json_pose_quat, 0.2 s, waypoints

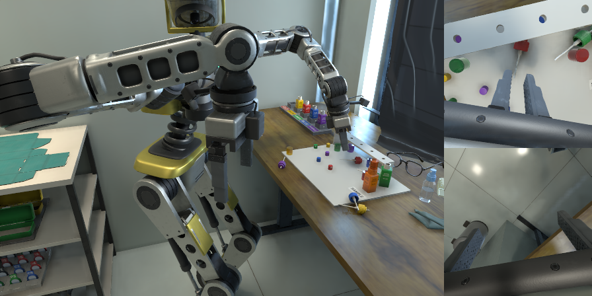R 282 -370 287, 0 0 -100, 0 100 0, 110. L 440 269 77, 26 5 -97, 20 -98 0, 19. Base. Camera 451 -810 569, -36 82 -44, 92 38 -3
{"right": {"position": [0.282, -0.370, 0.287], "rotation": [0.000, 0.000, 1.000, 0.000], "gripper": 0.110}, "left": {"position": [0.440, 0.269, 0.077], "rotation": [0.011, -0.986, -0.101, -0.131], "gripper": 0.019}, "base": [0.000, 0.000, 0.000]}

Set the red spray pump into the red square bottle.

{"left": {"position": [0.443, 0.271, 0.059]}}
